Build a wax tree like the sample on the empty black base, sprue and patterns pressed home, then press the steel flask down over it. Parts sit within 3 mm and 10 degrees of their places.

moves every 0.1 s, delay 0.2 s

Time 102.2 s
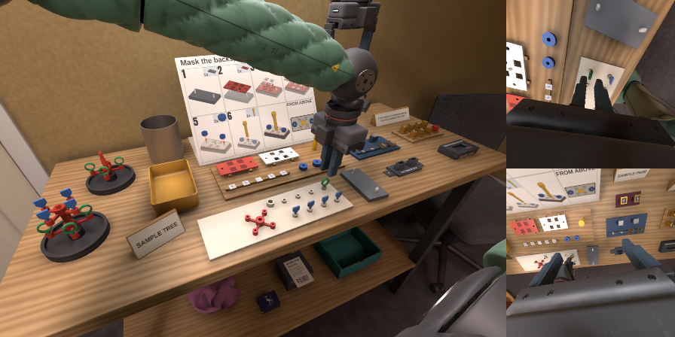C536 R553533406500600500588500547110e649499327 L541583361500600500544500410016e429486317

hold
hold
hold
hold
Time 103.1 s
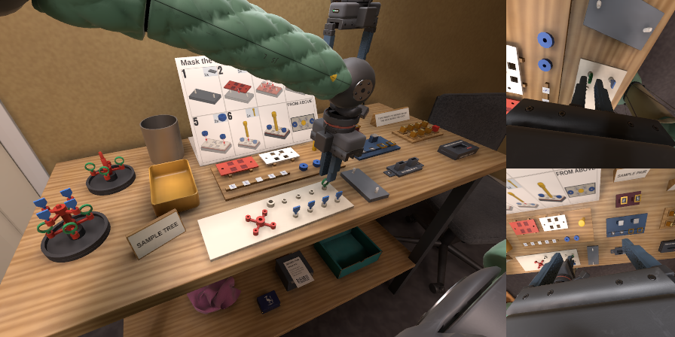C535 R554533406500600500588500547110e649499327 L541585361500600500543500410016e430487318

L499510498500501500500
L499506499
L499501499
hold
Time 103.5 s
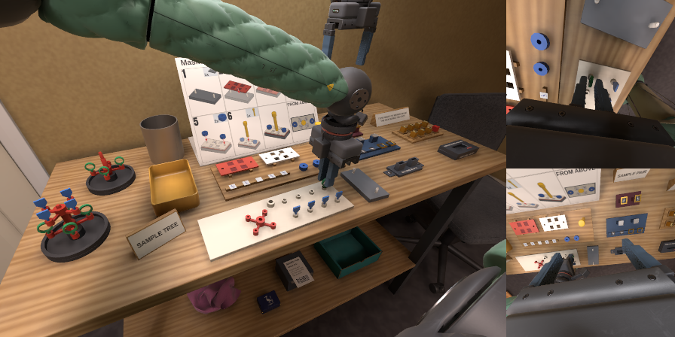C535 R554533406500600500588500547110e649499327 L541590360500600500540500408016e430489319

L499498499500500500484
hold
hold
hold
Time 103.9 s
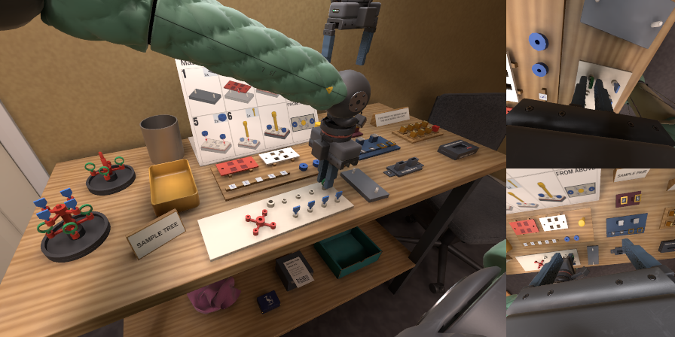C535 R554533406500600500588500547110e649499327 L541590361500600500540500408012e430489319

hold
hold
hold
L500494498
L500488498
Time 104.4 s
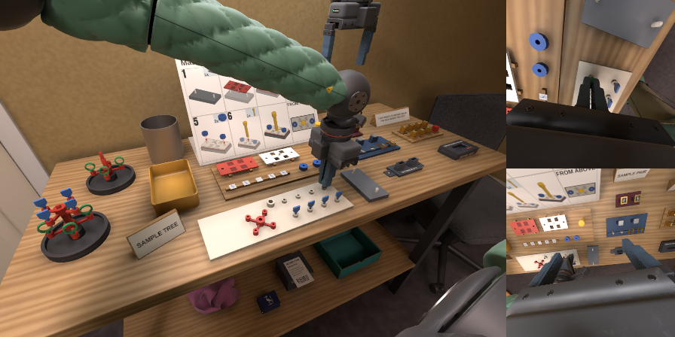C535 R554533406500600500588500547110e649499327 L541590361500600500540500408005e430489319

L500478499
L499468499e500492495
L497456498e498487492
L492449498e493485490
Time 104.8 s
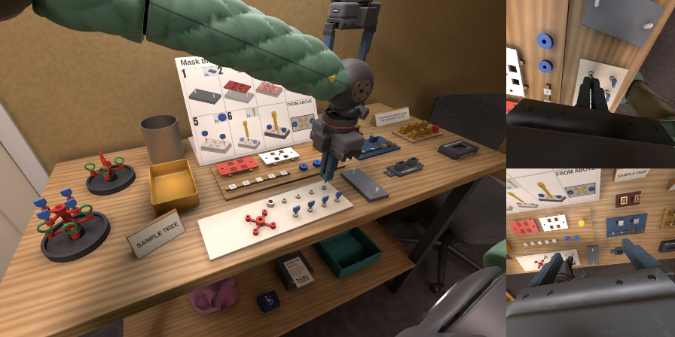C536 R554533406500600500588500547110e649499327 L541582361500600500540500408005e428486317

L476457497
L459472496
L448485495
L445494495
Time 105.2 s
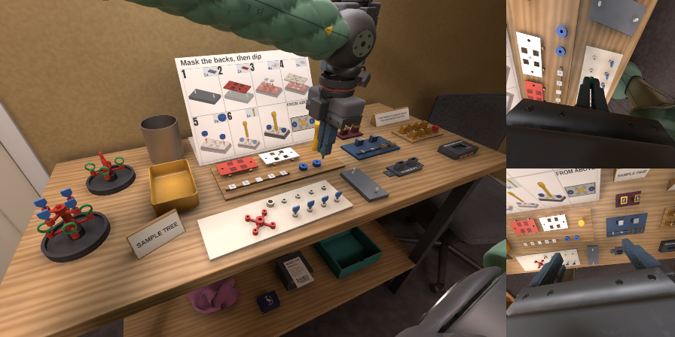C535 R553533406500600500588500547110e649499327 L531565360500600500540500408005e417478311

L445499495e457502488
L445499495e458502486
L444498494e457504485
L444498494e457507484
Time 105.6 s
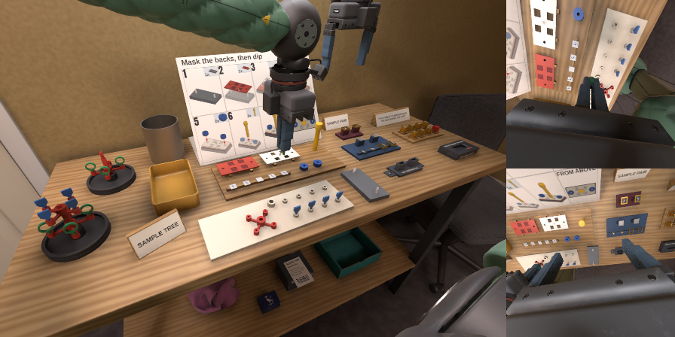C535 R554533406500600500588500547110e650500327 L507564359500600500540500408005e397477303

L443499495e458508482
L444499495e459508481
L445498495e460509480
L445498495e461510479
